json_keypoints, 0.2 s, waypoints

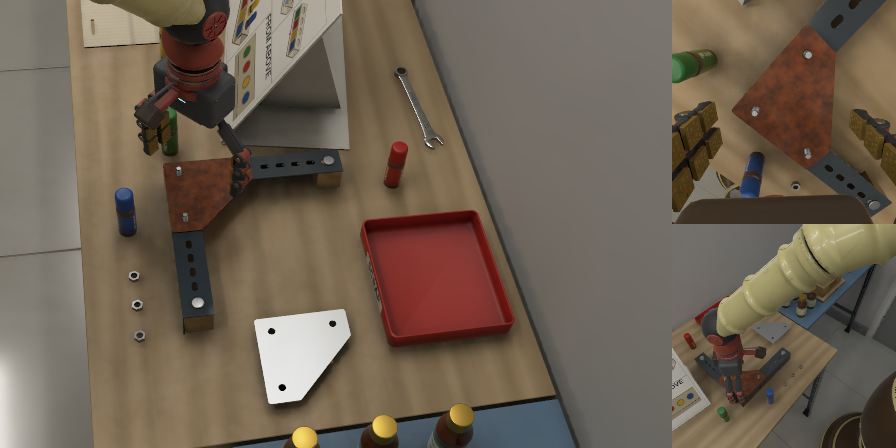R 387 506 82, 1 0 -100, 93 -37 0, 121. Camera 634 -288 1079, -4 60 -80, 97 20 11
{"arm": {"points": [386.5, 505.5, 201.6, 321.4, 532.0, 81.3, 452.9, 479.8, 81.8]}}

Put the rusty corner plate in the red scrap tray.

{"arm": {"points": [386.0, 503.7, 189.7, 321.0, 530.2, 69.5, 452.4, 478.0, 70.0]}}
